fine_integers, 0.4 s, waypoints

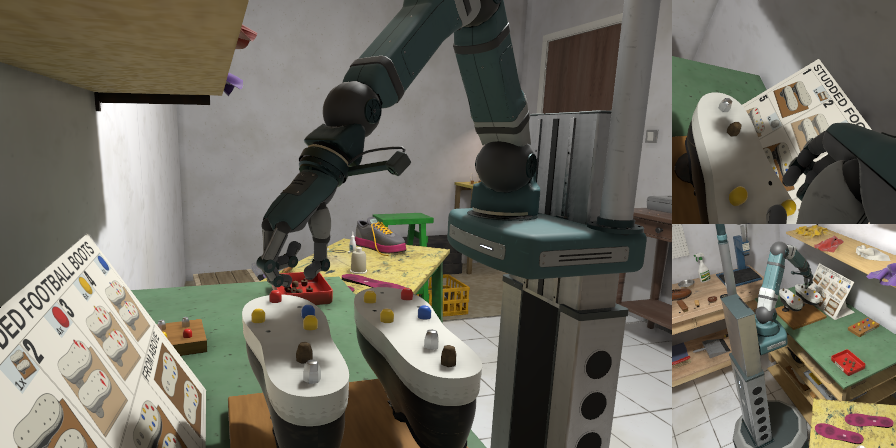R 548 331 227, -1 0 -100, 84 54 -1, 12, tips 17 28 107, 18 66 108, 6 43 74. Base. Camera 638 882 409, -24 -95 -19, -97 24 1
54752,33083,22695,-15043,-27539,119,1206,1728,2780,10660,1783,6648,10813,629,4324,7383,0,0,0

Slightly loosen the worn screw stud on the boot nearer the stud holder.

55859,43205,22098,-14728,-27030,-1069,1321,1734,2787,10659,1785,6654,10809,628,4370,7373,-1,0,3
